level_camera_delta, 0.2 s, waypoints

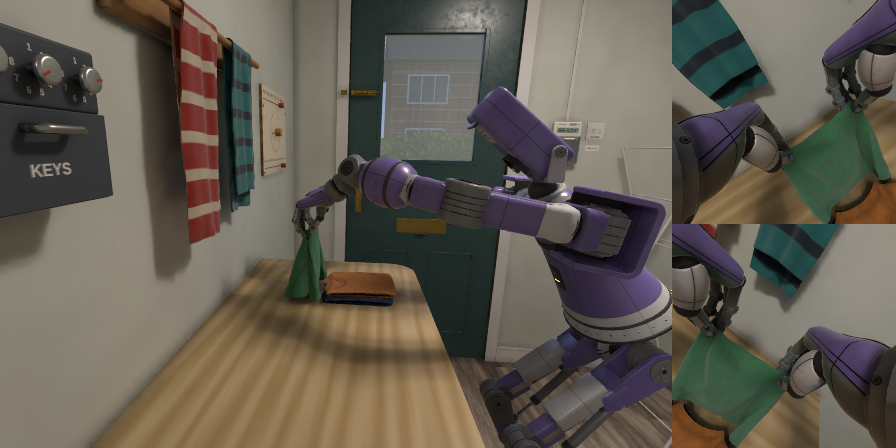R -67 237 1115, -18 98 -6, -98 -18 -5, 0, tips 13 43 122, 22 57 125, 4 59 125, -12 52 122. L -76 237 985, -15 98 14, 96 18 -21, 0, tips 17 -42 123, 16 -58 126, 4 -55 124, -13 -50 122. Base. Camera 449, 0 21 98, 100 -2 0

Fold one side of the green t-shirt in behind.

R513504500500500500499t506523489i497484493m500491496r500501500 L513504499t501475488i504520492m500507497r500500500 B500500500
